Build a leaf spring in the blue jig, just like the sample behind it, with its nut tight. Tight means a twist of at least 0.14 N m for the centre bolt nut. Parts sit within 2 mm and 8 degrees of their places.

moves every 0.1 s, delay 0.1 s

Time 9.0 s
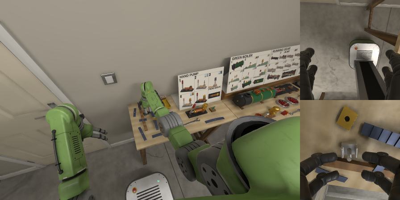C551 R487691372489599494556501417039t518472631i518528630m482528630r482472630e527619308 L424655297499600499594501534126t518574647i518426647m482426647r482574647e451617234

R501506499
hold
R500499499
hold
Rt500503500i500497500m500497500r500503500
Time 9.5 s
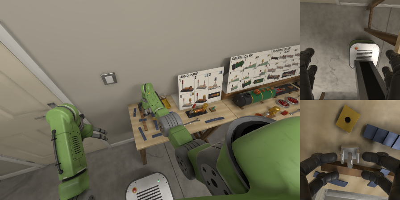C551 R487693372488599494556501417039t518472631i518528630m482528630r482472630e527620309 L424655297499600499594501534126t518574647i518426647m482426647r482574647e451617234

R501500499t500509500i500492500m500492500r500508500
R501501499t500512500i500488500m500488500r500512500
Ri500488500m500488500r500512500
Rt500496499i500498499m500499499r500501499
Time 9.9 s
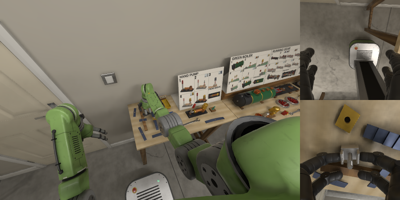C551 R487693372488599494556501417024t518481631i518521632m482517631r482483631e527620309 L424655297499600499594501534126t518574647i518426647m482426647r482574647e451617234

Rt500499497i500492495m500497497r500503497
Rt500505495i500487492m500493494r500507494
R500497499t500509496i500487493m500489494r500511494
R500492499t500512495i500485494m500488495r500512495
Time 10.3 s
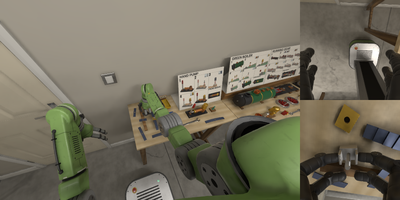C551 R487693371488599494556501417024t518478629i518518629m482511625r482489625e527620308 L424655297499600499594501534126t518574647i518426647m482426647r482574647e451617234

R501483499t500513496m500492498r500508498
R505476497500501500500i500483493
R522473494500505500500
R541476489500508500500
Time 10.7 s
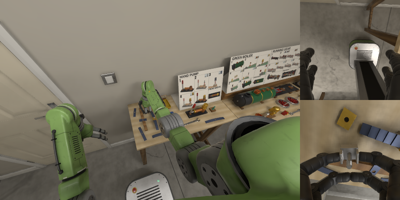C551 R491685371488599495554502416023t518480631i518519631m482507625r482493625e530619305 L424655297499600499594501534126t518574647i518426647m482426647r482574647e451617234

R555485487499509500500
R562494487499510500500
R563499487499510499500t500510495i500484492m500498499r500502499
R560500487499509499500t500509495e522502483
